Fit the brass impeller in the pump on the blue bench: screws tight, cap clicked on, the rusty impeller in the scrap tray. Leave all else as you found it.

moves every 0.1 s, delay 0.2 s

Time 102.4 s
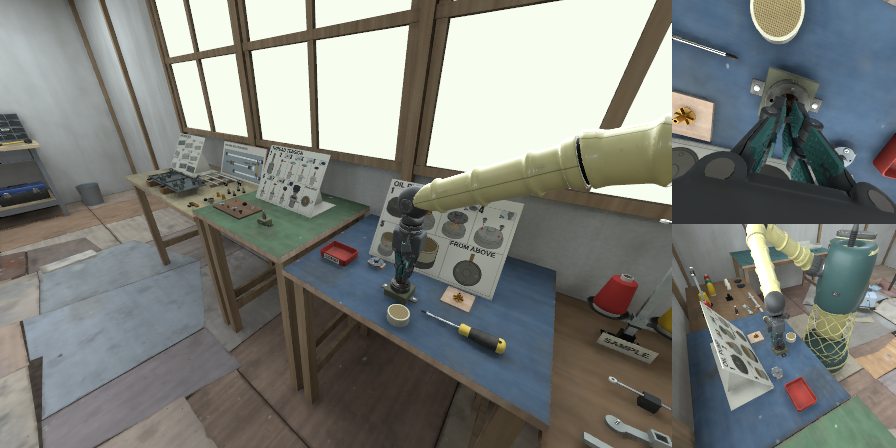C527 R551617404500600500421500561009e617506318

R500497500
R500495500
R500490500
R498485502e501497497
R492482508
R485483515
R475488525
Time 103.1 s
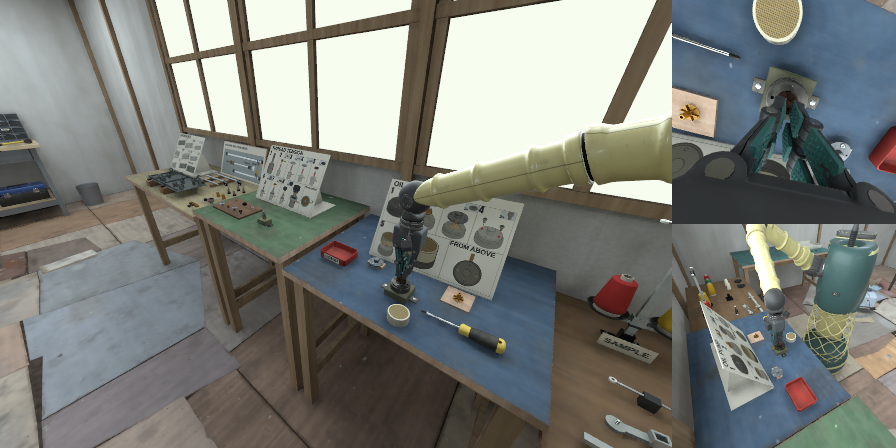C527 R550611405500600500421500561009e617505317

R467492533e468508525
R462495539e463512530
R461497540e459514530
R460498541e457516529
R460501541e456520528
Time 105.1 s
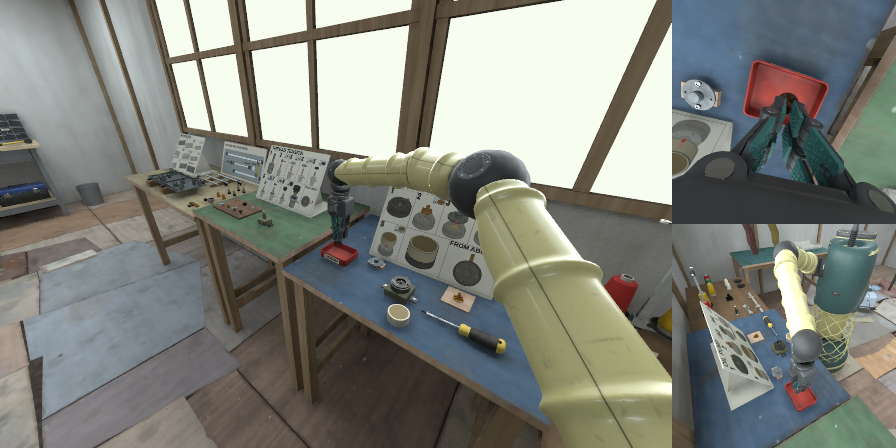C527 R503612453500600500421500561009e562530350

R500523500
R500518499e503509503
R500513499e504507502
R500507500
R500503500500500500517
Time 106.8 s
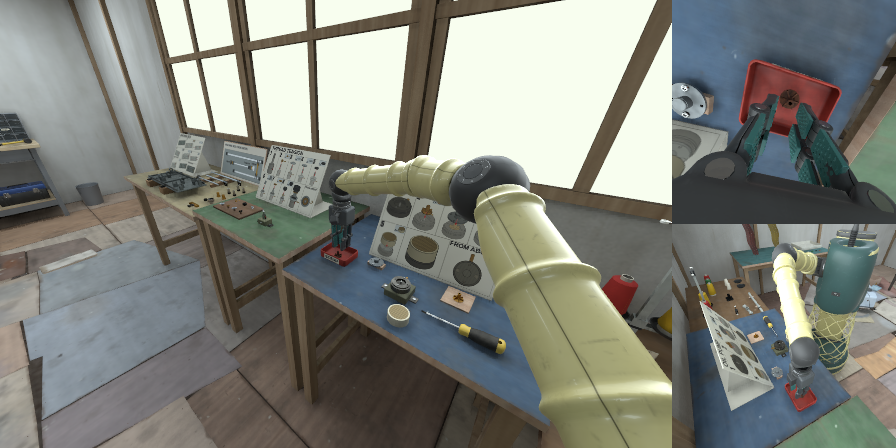C527 R505618452500600500421500561031e564533351

R540491474e546478482
R545495471e548478479
R547496469e548480477
R548496469e547482475
R549496469e545484474
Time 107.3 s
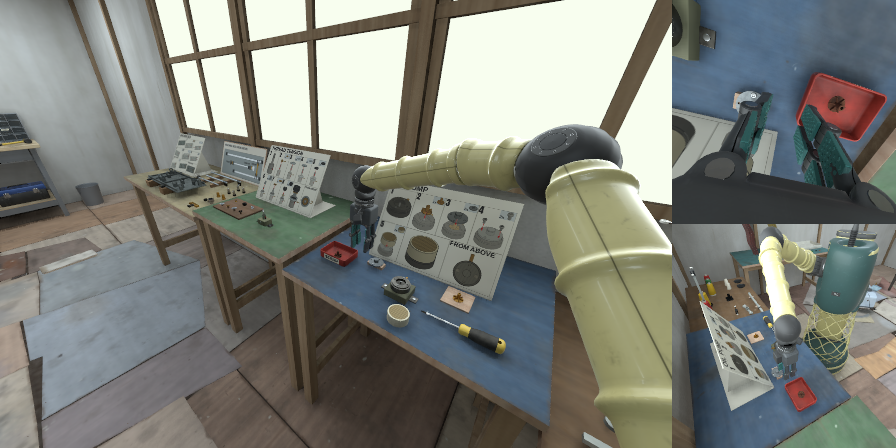C527 R527612437500600501421500561040e589518340

R548496469e544486472
R548497469e543489472
R548498470e542492471
R548499470e541493469
R548499469e540495468
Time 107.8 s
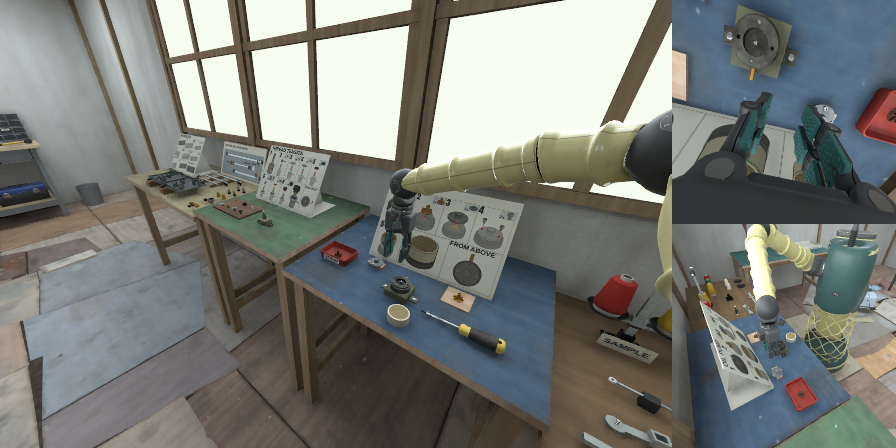C527 R554611421500600501421499561040e614511324

R548499469e539497467
R548500469e539499466
R548500470e537501466
R543500473e532502468
R535500477e526503473
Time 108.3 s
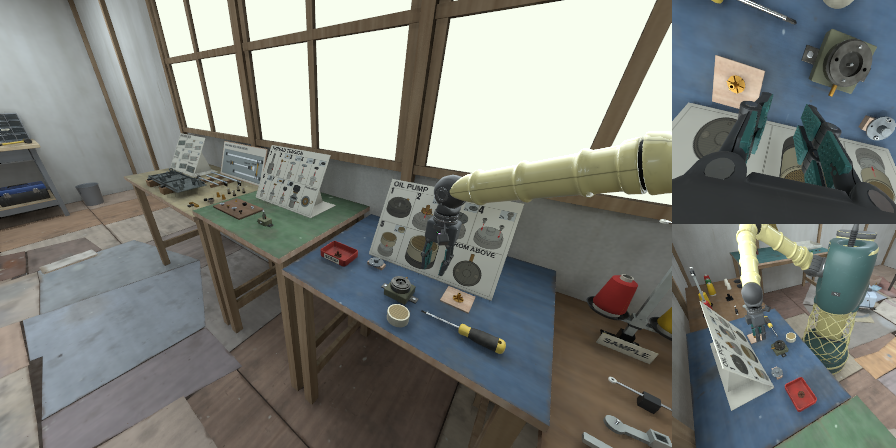C527 R580610404500600501421499561040e635509305

R525500484
R515500491
R507500496
hold
hold
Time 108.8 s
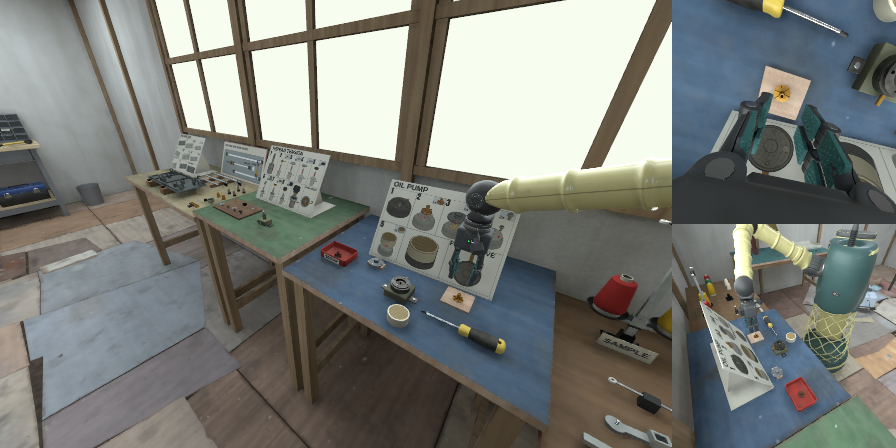C527 R592611396500600500421500561040e644510296

hold
R500504500500501500488
R501510500
R502519499
R502524499e503511506
R501524500
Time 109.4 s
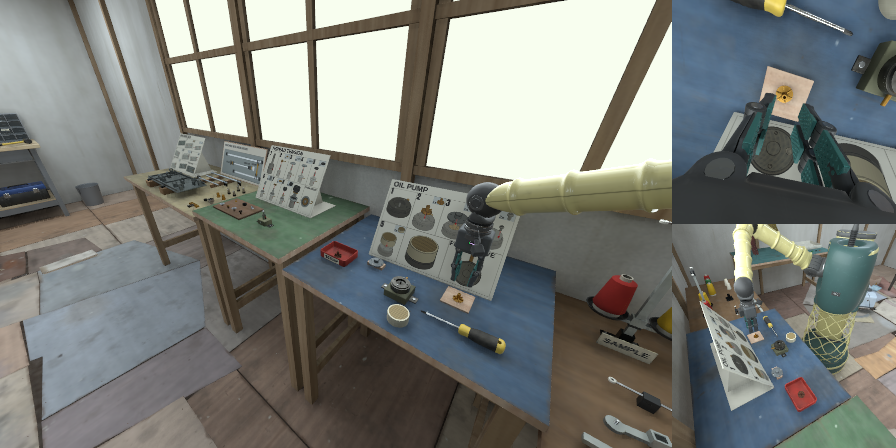C527 R593614396500600500422500562028e644512297

R501520500
R500513499
R499506499
R499502500
hold
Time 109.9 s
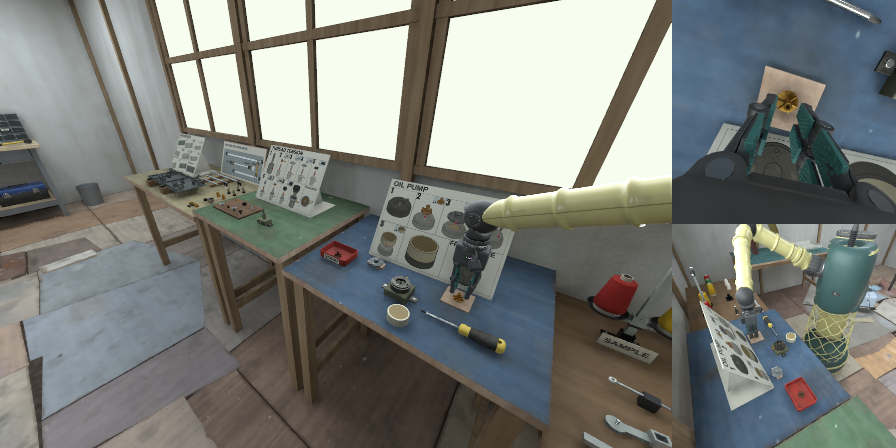C527 R593624396500600500422500562028e644515300

R500500500
R500499499500500500472
hold
hold
hold
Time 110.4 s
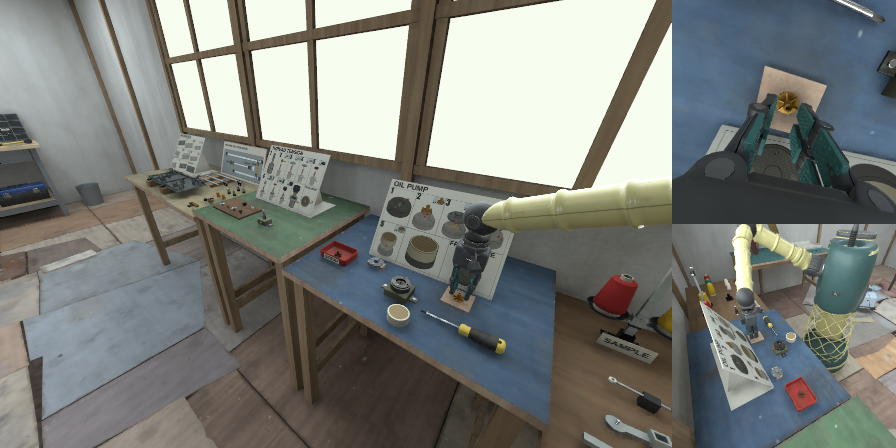C527 R593624396500600500422500562028e644515300

hold
hold
hold
hold
hold
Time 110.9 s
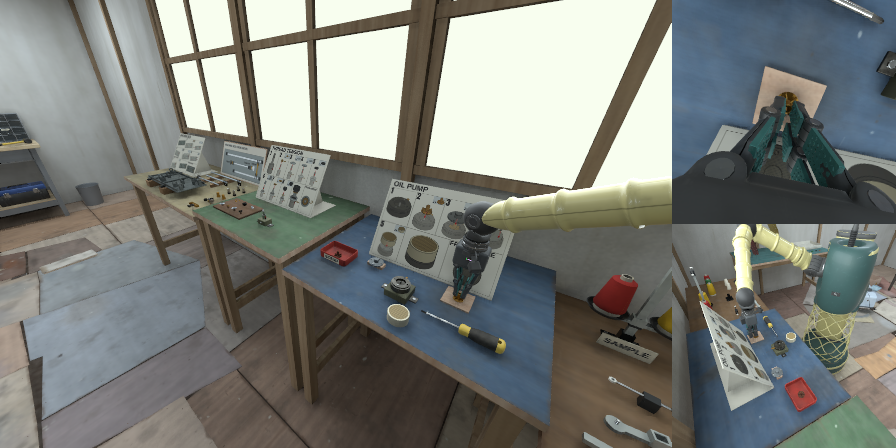C527 R593624396500600500422500562009e644515300

hold
R499498500
R498494500
R494488501
R489482502e496494500
R482477504e492491502
R475474505e487488505
R468476506e482487508
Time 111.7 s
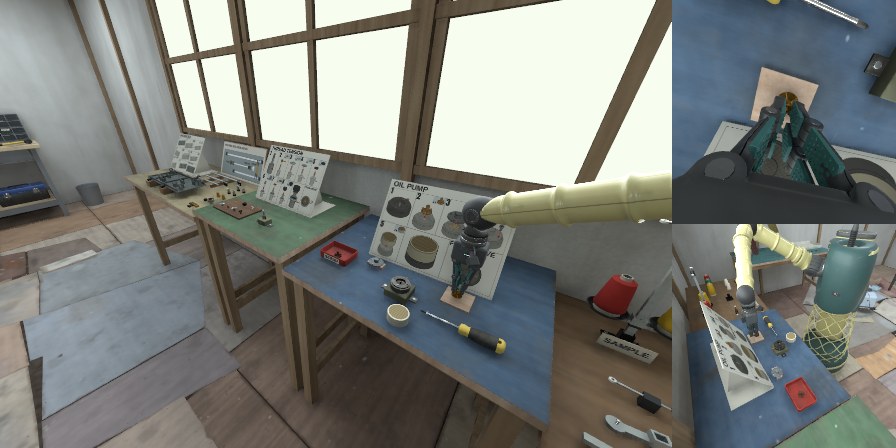C527 R591620396500600500422500562009e643513300

R464481506e479488512
R461486507e477490515
R459491508e475491517
R459495507e475493518
R463498507e477495516
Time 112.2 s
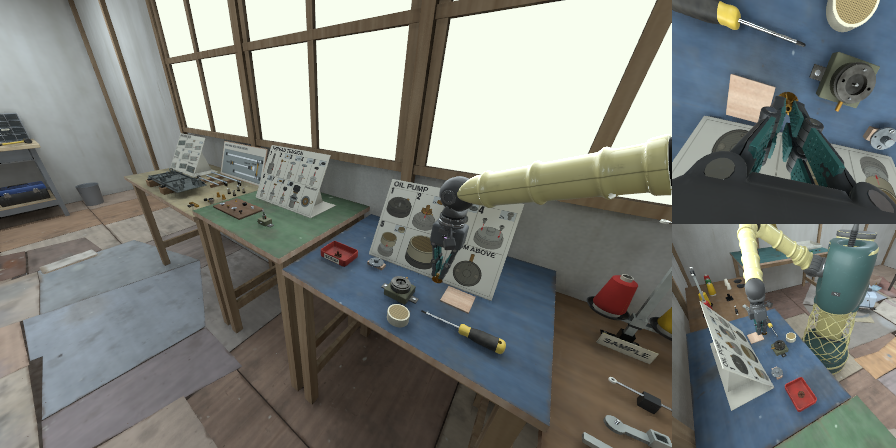C527 R574609400500600500422500562009e633506305

R467500506e479497515
R472502505e482499513
R480502504
R487501502
R494500500
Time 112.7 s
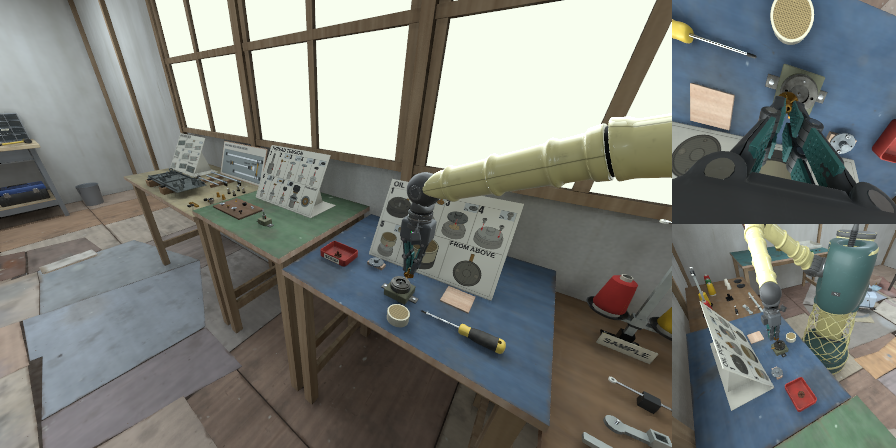C527 R553608403500600500422500562009e619504315

hold
R500500500
hold
hold
R500502500
R500504500
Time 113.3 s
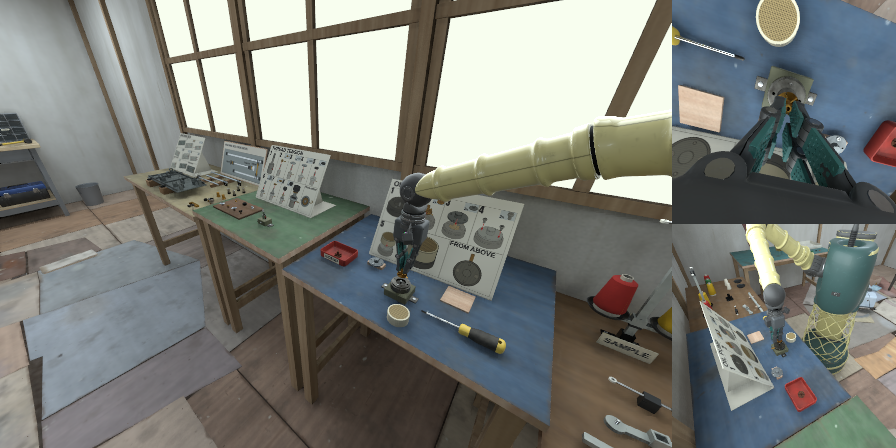C527 R551608404500600500422500562009e618504315

R499507500
R499508500
R500509499
R500508499
R500507500
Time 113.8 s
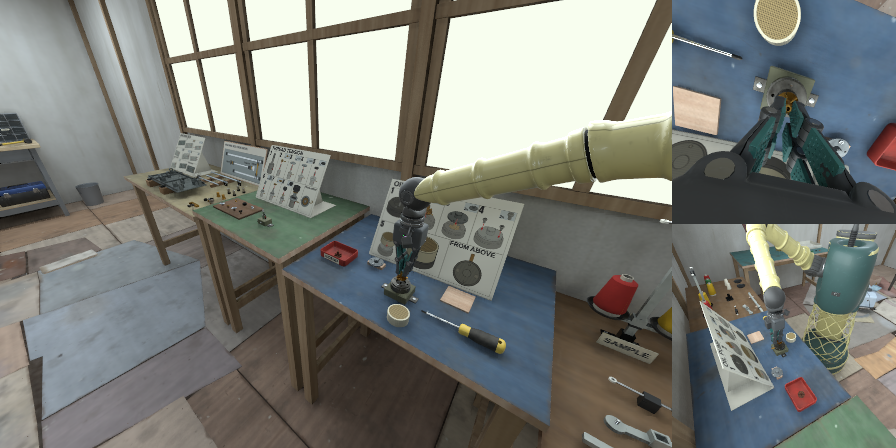C527 R551612404500600500422500562009e618505317

R499507500e502505503
R499507500
R500506500
R500504500
hold
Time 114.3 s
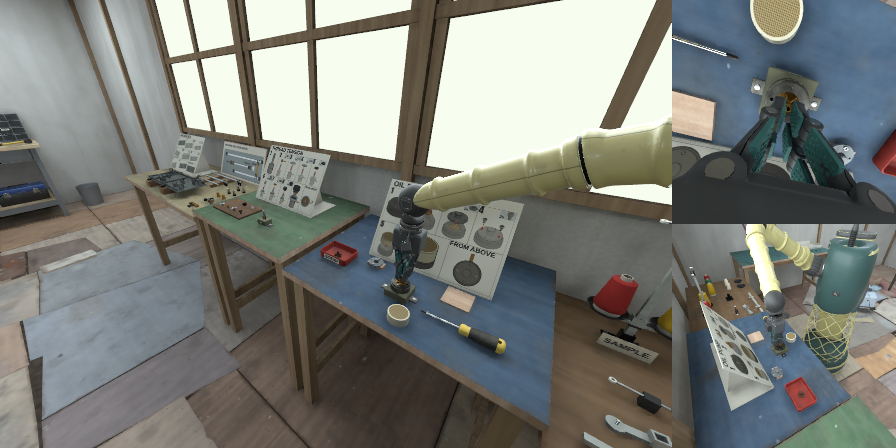C527 R551616404500600500422500562009e618507318

R500501500
hold
hold
R499501500500500500517
hold
hold
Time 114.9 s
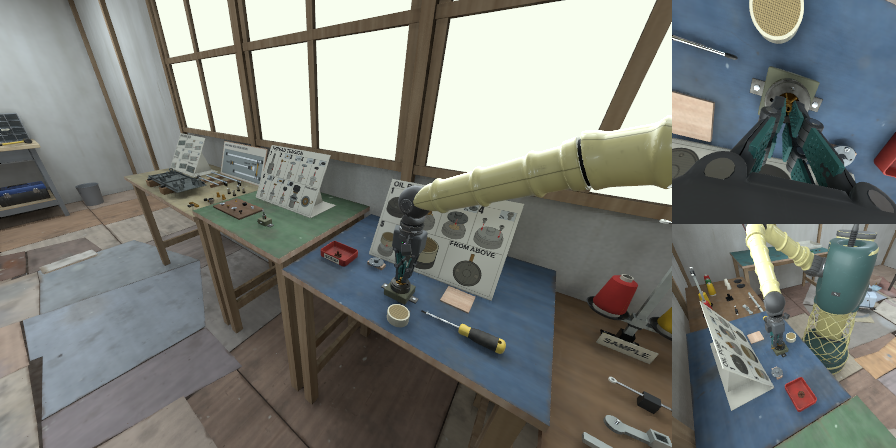C527 R551617404500600500422500562009e618507318

hold
R500497500
R500494500
R498491504500500500526
R495489510
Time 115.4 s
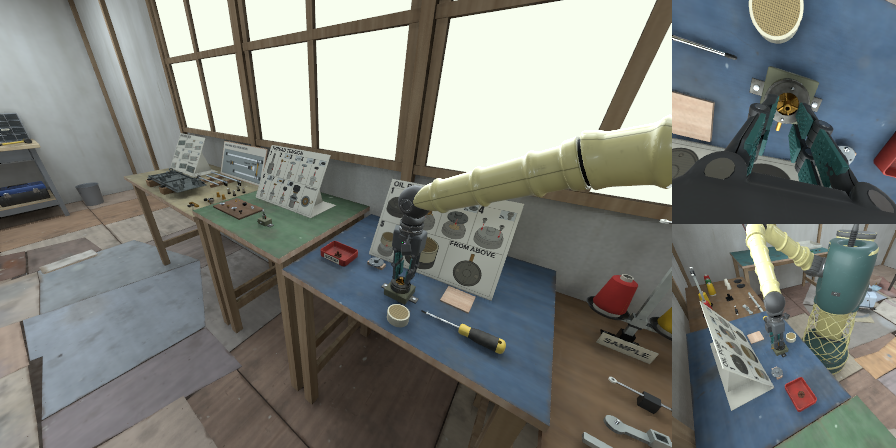C527 R551616404500600500422500562026e618507318

R490489520
R485490530e481507518
R481493539e475512525
R480497546e469516529
R479500545e467517528
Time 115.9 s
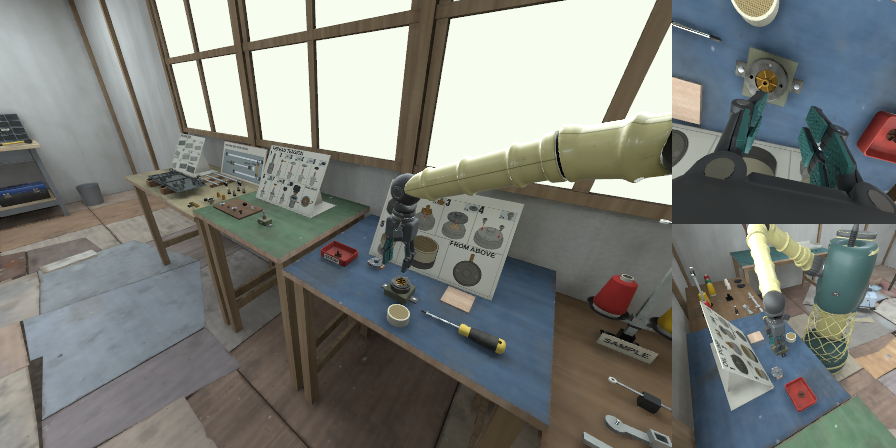C527 R545611417500600499421500562052e609509325

R481501540e470517525
R485500530e477514518
R491499520e485510512
R495499511
hold
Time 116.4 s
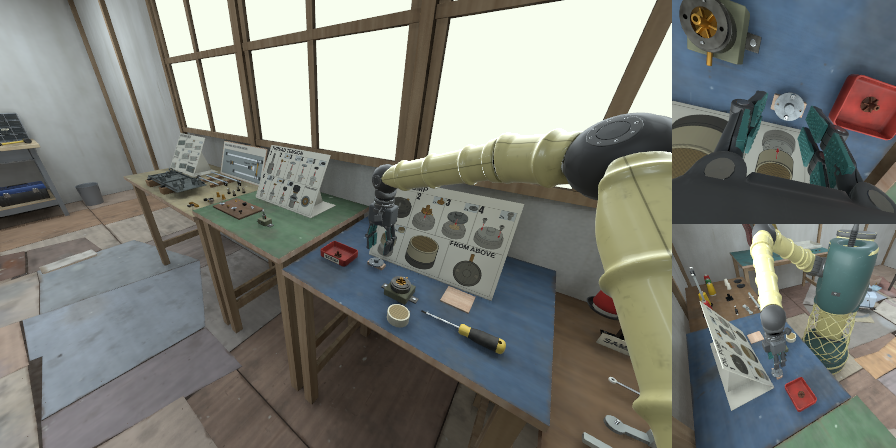C527 R536611435500600499422500562052e597516336

hold
R500500500
hold
R500503500500500499482
R499507500
R499514500
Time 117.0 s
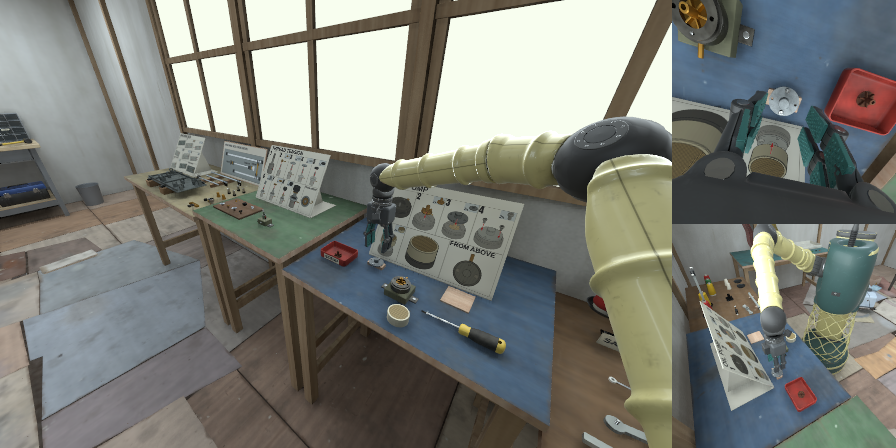C527 R536610437500600500422500562052e594517338

R500522499
R500525499e503511505
R500523500
R500517500
R499510500
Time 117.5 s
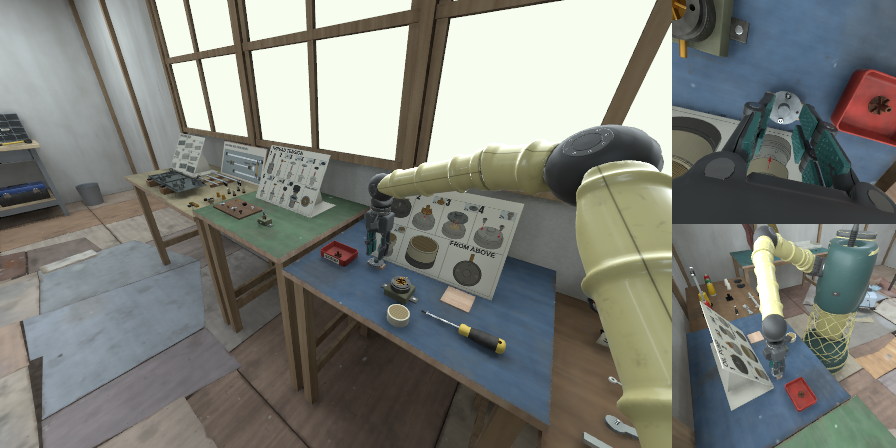C527 R535621437500600500422501562034e594522340

R499504499
R500501499
hold
R500499500500500500466
hold
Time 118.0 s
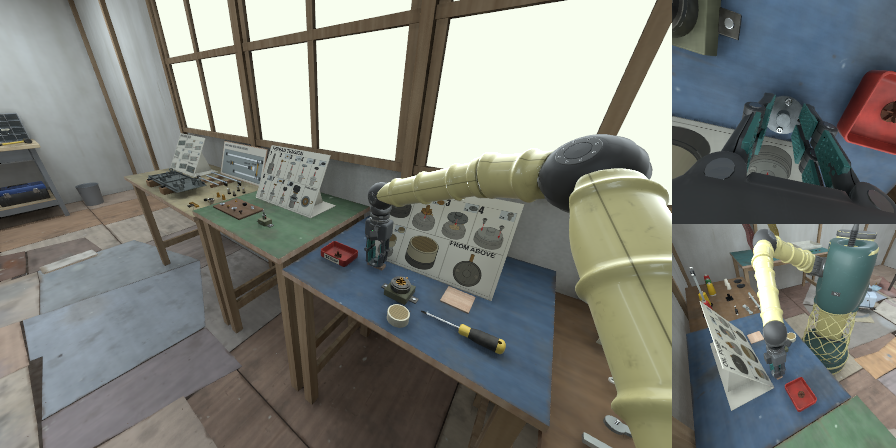C527 R535625437500600500422501562034e594523341

hold
hold
hold
hold
R500497499
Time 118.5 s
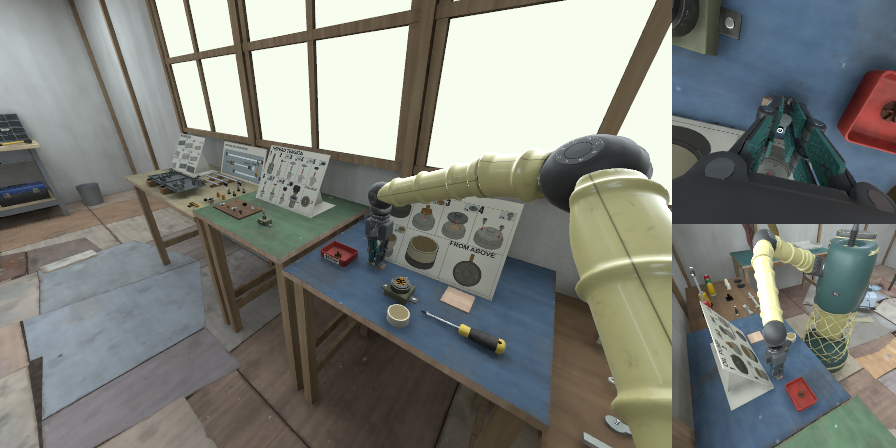C527 R535625437500600500422500562014e594523341

R500493498500498500500
R501487495500492500500
R503482490500485500500
R506479483500476500500e522493487
R508479477500468501500
R510481474500465501500
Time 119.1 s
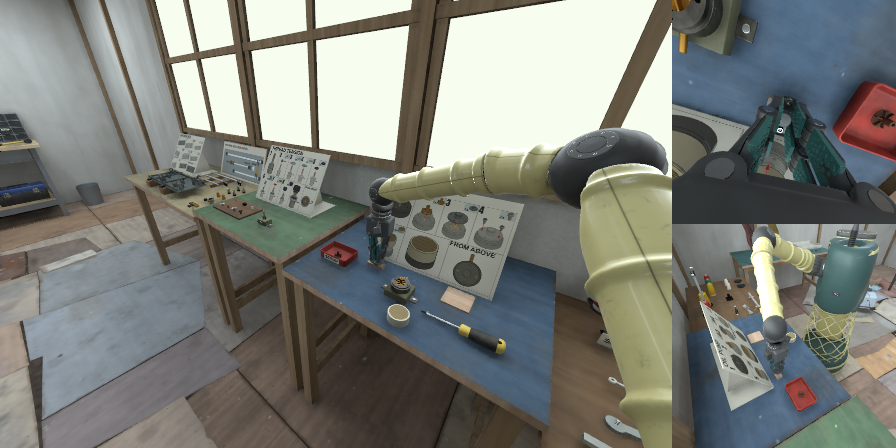C527 R536619434501600500412500548014e599520337

R510484472499464500500e529495483
R510488470499463500500e530500484
R511491470499463500500e531501483
R512494469499463500500e530503483
R511496469499464500500e529504483
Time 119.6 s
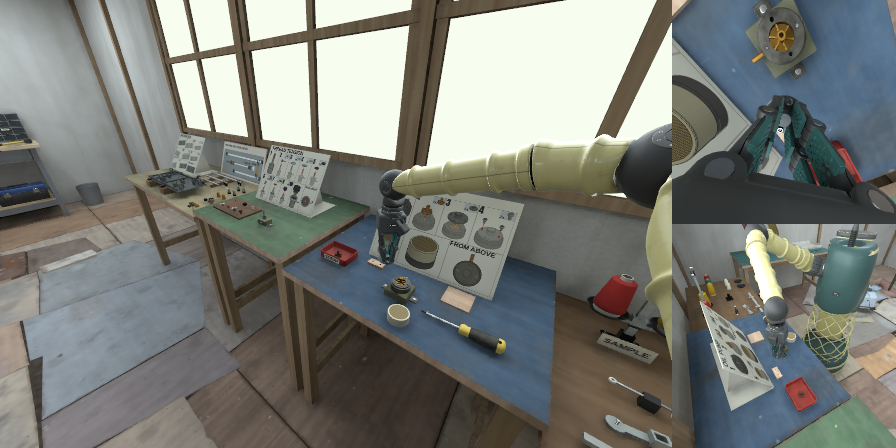C527 R541610420500600500401500489014e613517329

R510499470499466500500e528506484
R509501474500469500500e524506486
R507502481500477500500e517506490
R504501488499486500500
R502500494499493500500
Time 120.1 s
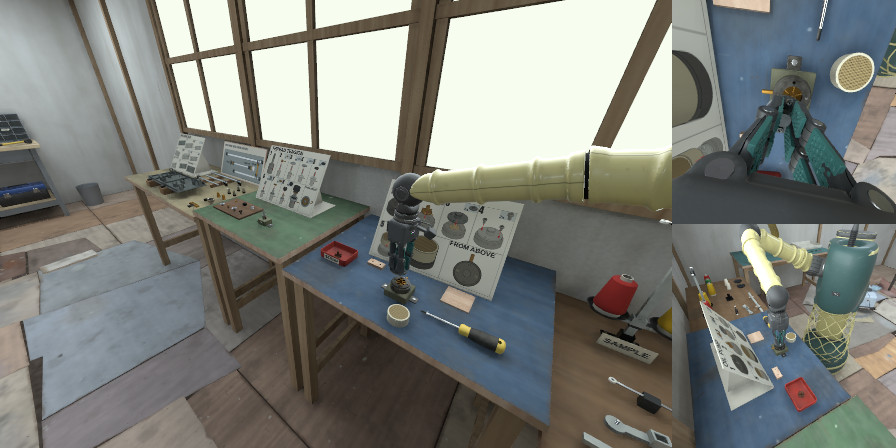C527 R547609404500600501428501430014e628519320

hold
hold
hold
R499503500
R499505500
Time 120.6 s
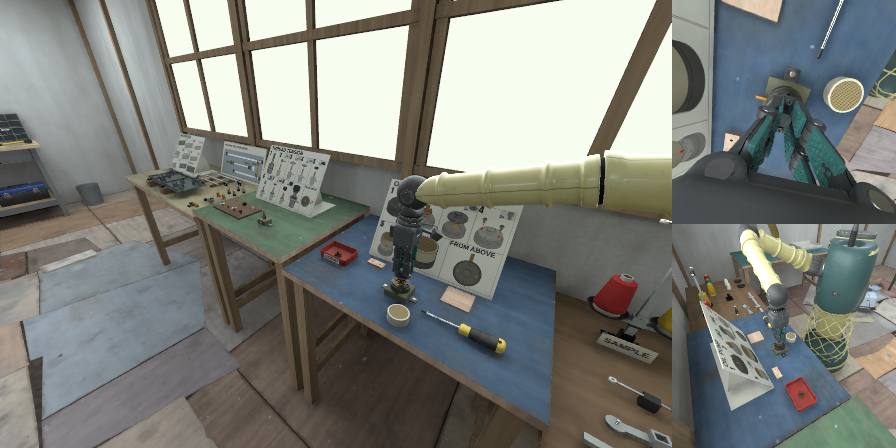C527 R549609401500600500438500421014e631520318

R499508500
R499509500
R499509500
R500508500
R500507499
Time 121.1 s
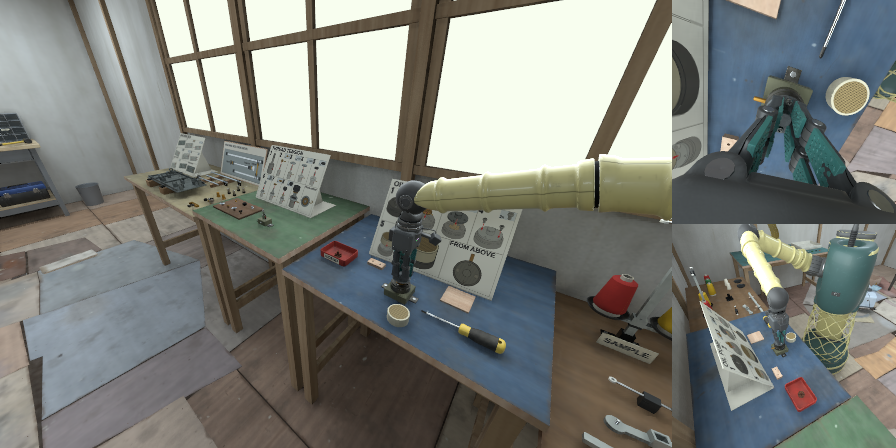C527 R549613401500600500438500421014e631521319

R500506500
R499505500
R499503500
hold
hold
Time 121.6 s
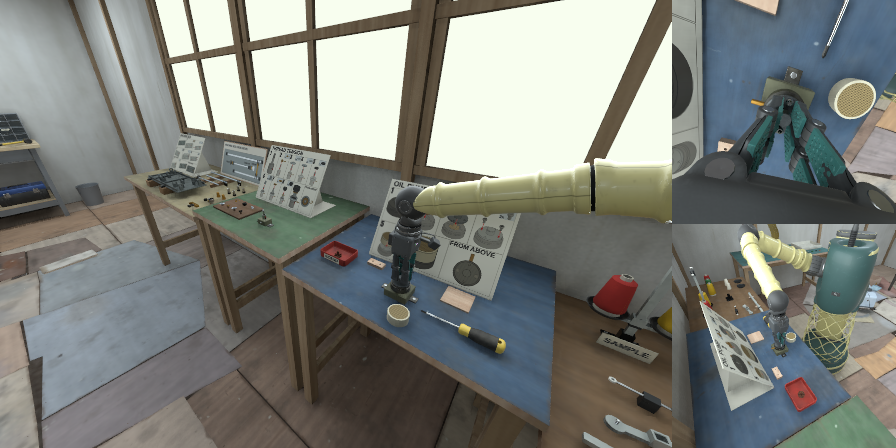C527 R549616401500600500438500421014e630522320

R500500500500500500500
hold
hold
hold
R499500500500500500520
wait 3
R500499500
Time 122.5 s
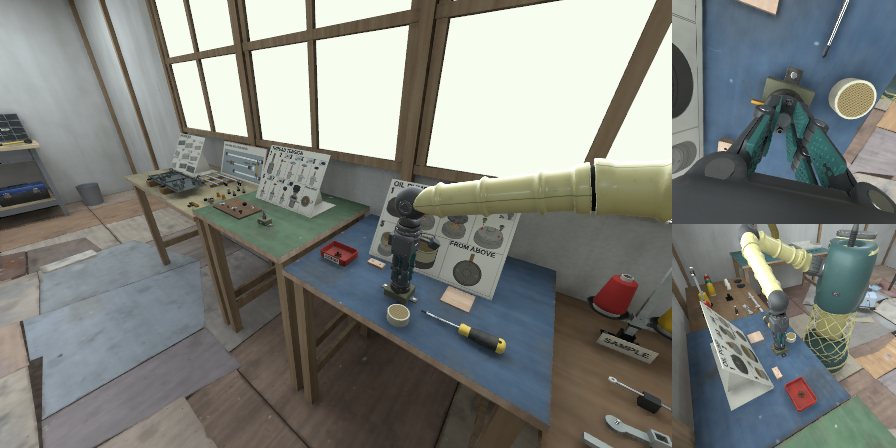C527 R549616401500600500438500421028e630522320

R500496500
R500493499500502500526
R502490497500507500500
R506489493500514500500
R510490489500522500500e508491487
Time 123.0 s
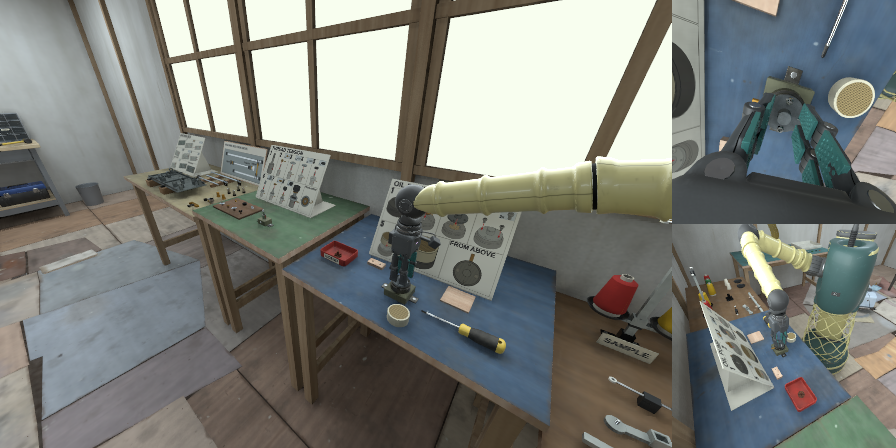C527 R549614401500600500436500423050e630520319

R513493486500528500500e510491485
R516497484500533500500e509488483
R516499483499536500500e508487482
R516499482499537500500e508488482
R517499482500537499500e508488481
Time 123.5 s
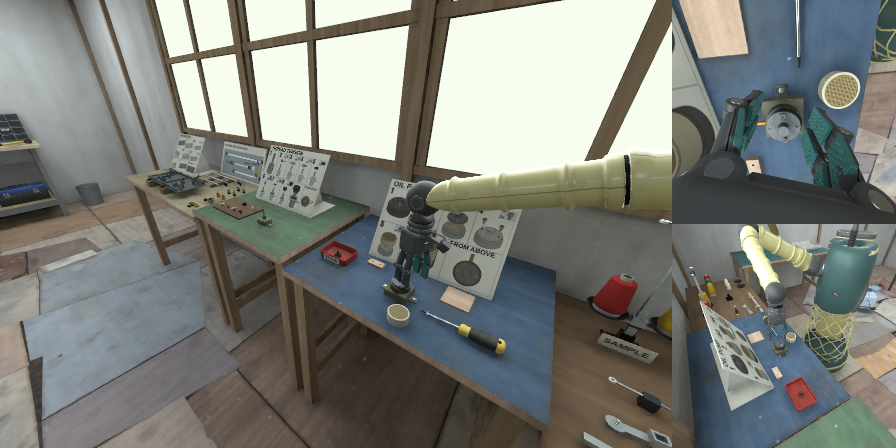C527 R556611394500600500407500463060e635514310

R517500482500537499500e508488481
R517500482500537500500e507488481
R517500483500537500500e506487480
R517500482499537500500e505488480
R516500482499537500500e504488480
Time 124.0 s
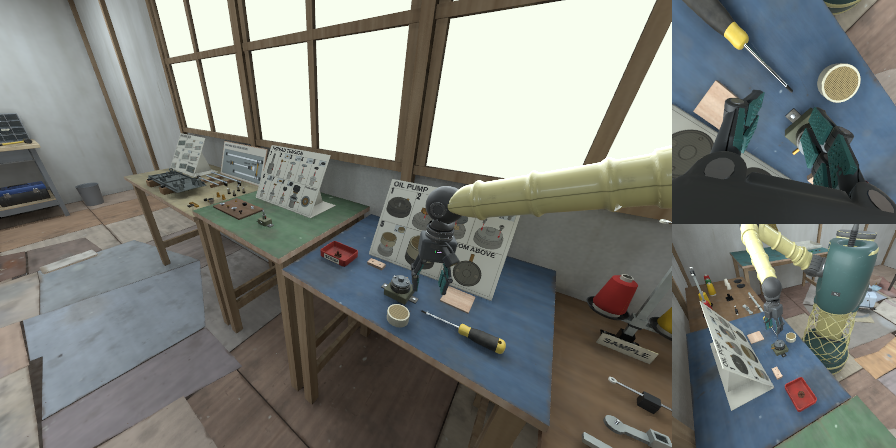C527 R564611385500600501403500526060e639509301

R516499483500537499500e503487481
R516499482500537499500
R517500482499537500500
R517500482499537500500e501487480
R517500483500537499500e501487480
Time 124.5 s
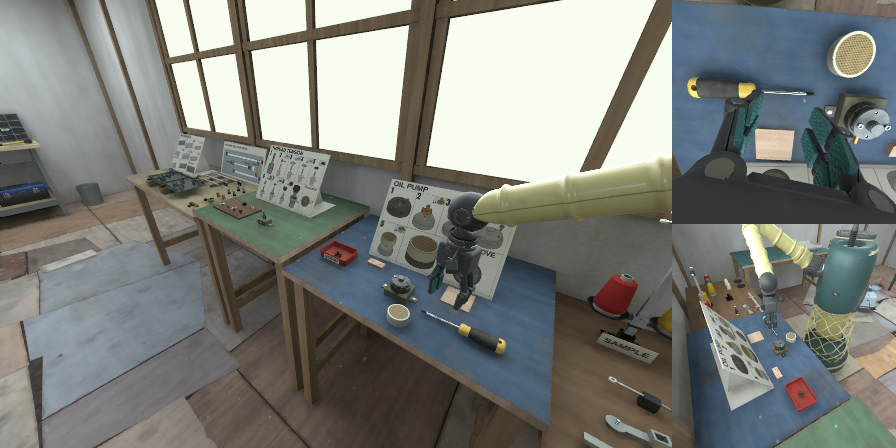C527 R574611376500600501444500583060e641502290

R516500482500536499500e498485480
R516500482499536500500e496484480
R516500482499537500500e494483480
R516500484500535499500e493483482
R514499485500531499500e493485484
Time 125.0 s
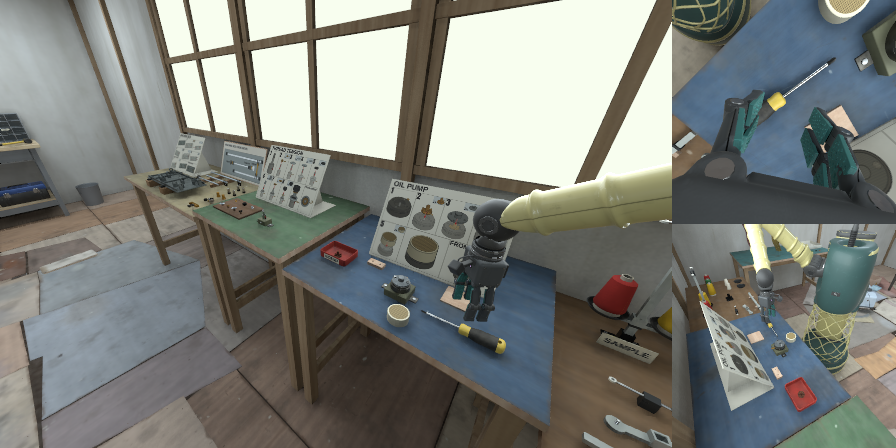C527 R583611366500600500510500599060e641494278

R511499488500525500500
R507500492499517500500
R504500495499509499500
R502500498500504499500
R500499500500501500500
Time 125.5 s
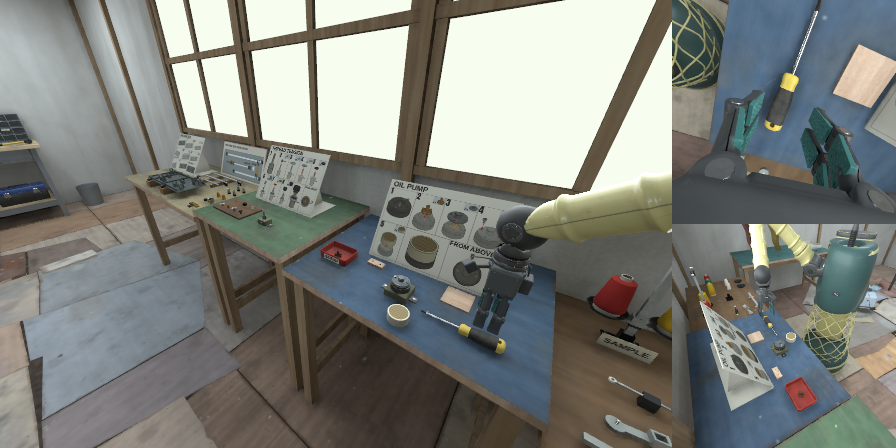C527 R590611359500600500559500581060e638487271

hold
R499500500
hold
hold
hold
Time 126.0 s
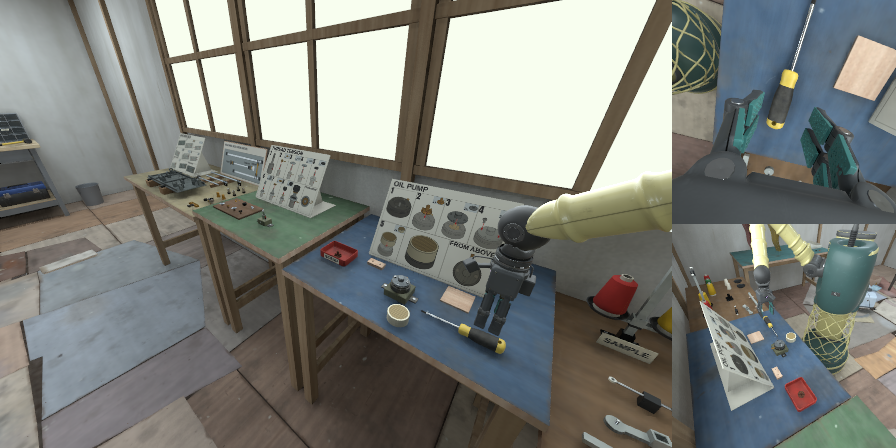C527 R591611358500600500562500578060e637486270

hold
R500503499
R500508498e502503503
R499515498500501500500e501505507
R500521498e500505511
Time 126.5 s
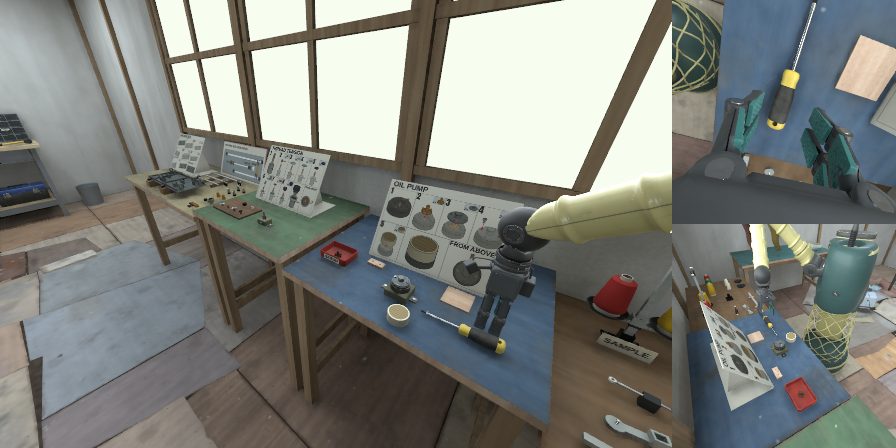C527 R591612358500600500562500579060e637486270

R500525497500501500500
R499525498e489498517
R500521499e480492517
R499515500e477489515
R499509499e481490510
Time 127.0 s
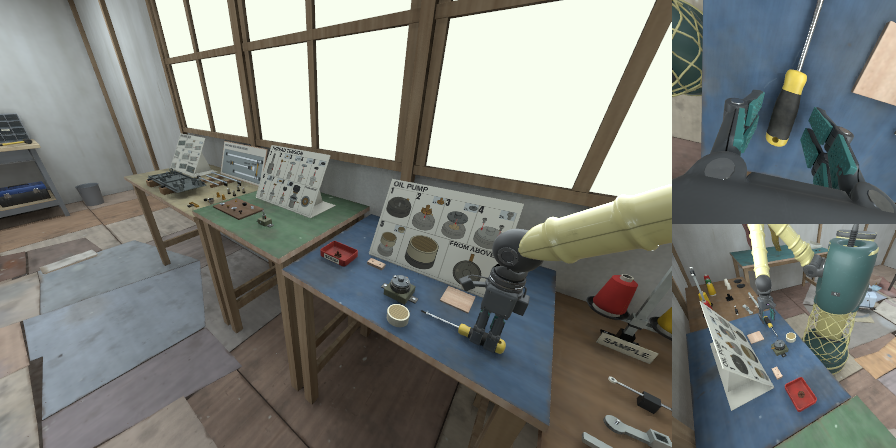C527 R591626357500600500563500578060e632486279

R500505499e486493506
hold
hold
hold
R500500500500500500468
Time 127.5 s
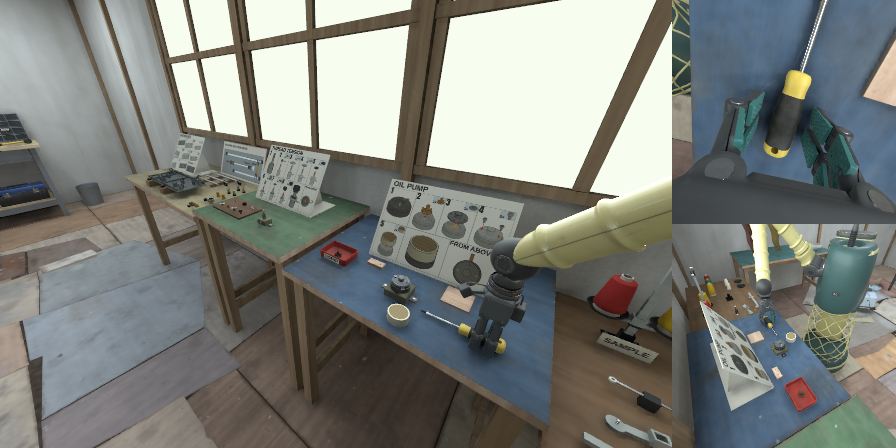C527 R591628357500600500563500578060e627483282

Re492495503
hold
hold
hold
R500499500
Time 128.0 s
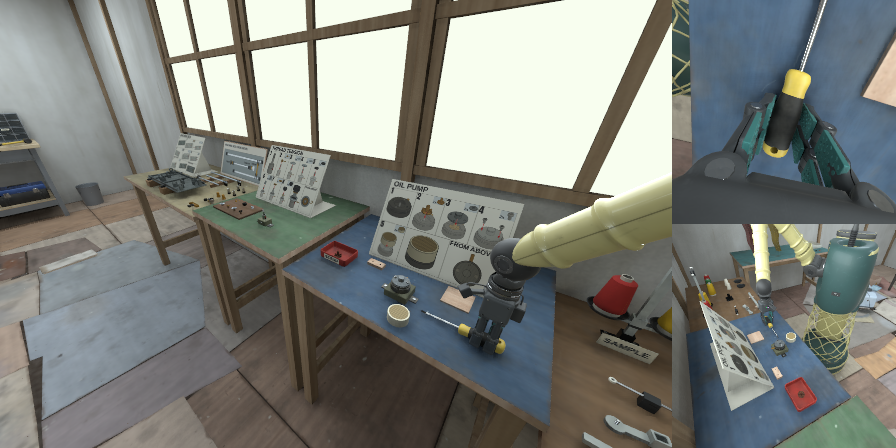C527 R591629357500600500563500578032e625482283

R499499500500500500495
hold
hold
hold
hold
hold
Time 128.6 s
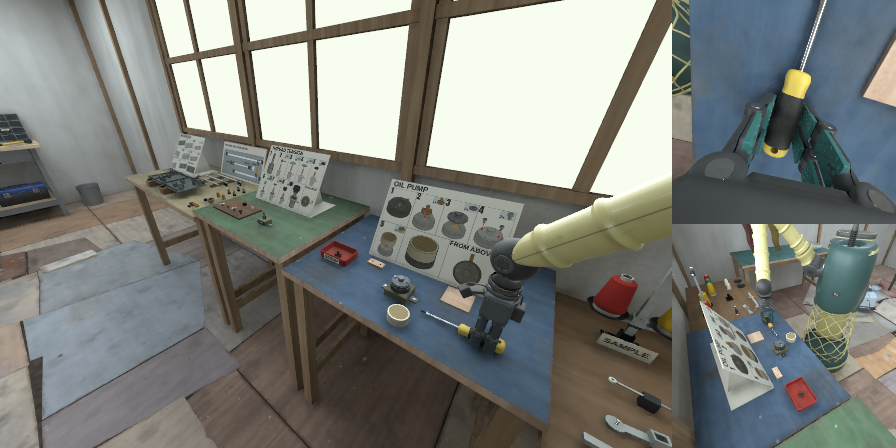C527 R591629357500600500563500578032e624482283

hold
hold
R500499501
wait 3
R500496500e494495498
R500491500500500499500e488490497
R497482502497500496500e476484500
R494475506494500493500
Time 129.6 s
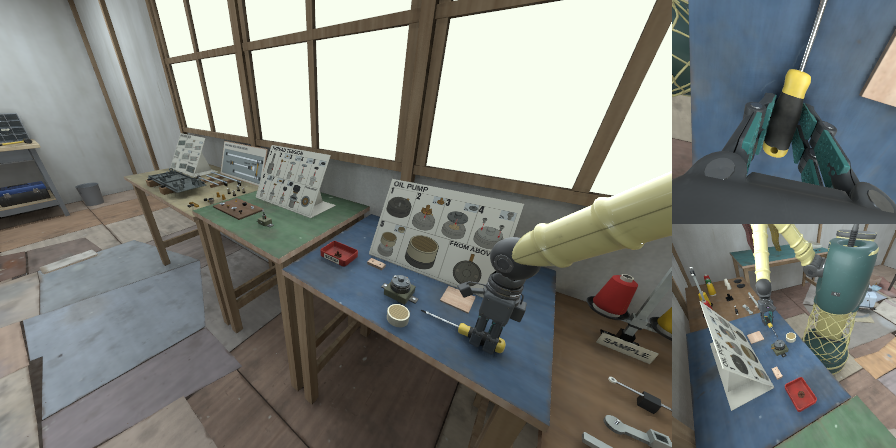C527 R591628357500600500563500578032e623481282

R490472511490500488500
R488472515487499484500
R484476518485499482500e437493536
R482481519486499482500e438500539
R482487518488499485500e447505534
